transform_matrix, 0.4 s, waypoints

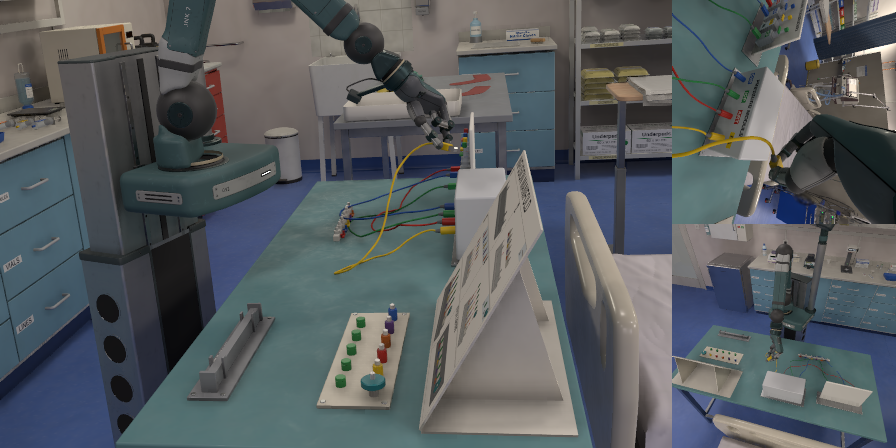R 504 199 240, 50 -32 -81, 35 92 -15, 2, tips 16 36 124, 17 60 126, 7 45 62. Base. Camera 1103 -1205 554, -50 82 -29, 87 50 -8
matrix: -0.793 0.352 0.498 0.504 0.212 0.925 -0.317 0.199 -0.572 -0.145 -0.808 0.240; gripper: 0.002; thumb: 0.016 0.036 0.124; index: 0.017 0.060 0.126; middle: 0.007 0.045 0.062
base: 0.000 0.000 0.000

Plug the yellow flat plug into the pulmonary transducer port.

matrix: -0.811 0.077 0.580 0.444 -0.005 0.990 -0.140 0.336 -0.585 -0.116 -0.803 0.229; gripper: 0.000; thumb: 0.020 0.063 0.112; index: 0.020 0.033 0.113
